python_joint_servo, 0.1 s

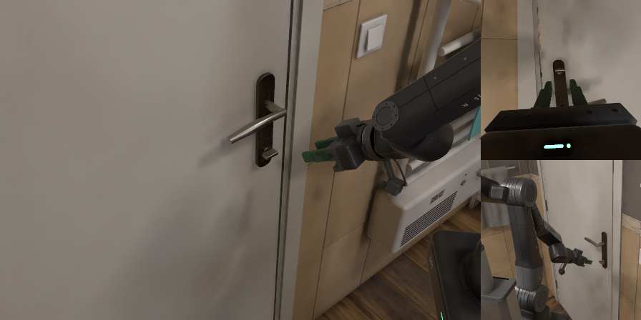R joints 9 13 125 60 -22 -43, 416 -161 996, 70 -43 -57, 54 84 2, 34. Torso joints 452. Camera 456 583 1593, 11 -76 -64, -99 -13 -1
arm.servo_j([0.154, 0.225, 2.189, 1.043, -0.381, -0.745])
arm.gripper.move(0.034)
torso.move(0.452)

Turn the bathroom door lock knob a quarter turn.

arm.servo_j([0.067, 0.348, 2.192, 1.027, -0.593, -0.864])
